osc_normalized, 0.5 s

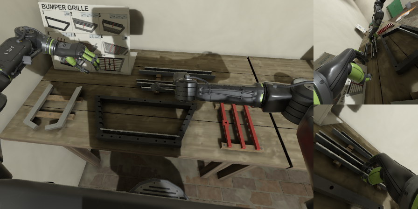R 546 -36 32, 23 -1 -97, 97 1 23, 11, tips 15 33 124, 23 60 126, 6 60 125, -10 40 66, -21 39 60. L 547 339 118, 6 -42 -91, -15 89 -42, 39, tips 15 -20 124, 24 -74 125, 7 -74 125, -10 -40 66, -22 -39 59. Base. Head 6 55. Camera 96 10 545, 57 6 -82, 11 -99 0

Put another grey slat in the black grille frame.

[-0.003, 0.001, -0.030, 0.000, 0.000, 0.000, 0.91, -0.001, 0.025, -0.004, -0.001, -0.034, -0.001, 0.000, -0.028, -0.003, 0.000, 0.000, 0.000, 0.000, 0.000, 0.000, 0.000, 0.000, 0.000, 0.000, 0.000, 0.000, 0.19, 0.000, 0.000, 0.000, 0.000, 0.000, 0.000, 0.000, 0.000, 0.000, 0.000, 0.000, 0.000, 0.000, 0.000, 0.000, 0.000, 0.000, 0.000, 0.000, 0.000]
